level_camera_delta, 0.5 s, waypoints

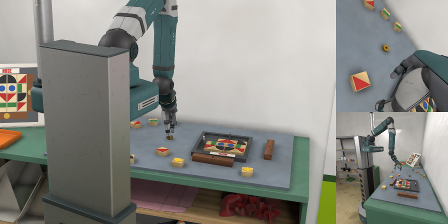R 22 708 1774, 10 98 -14, 23 11 97, 35, tips 15 12 124, 15 81 125, 6 43 74. Base. Camera 821, 1 33 94, 100 -2 0

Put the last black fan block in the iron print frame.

R355523438514478507501t500499500i500500500m500500500 B500500500
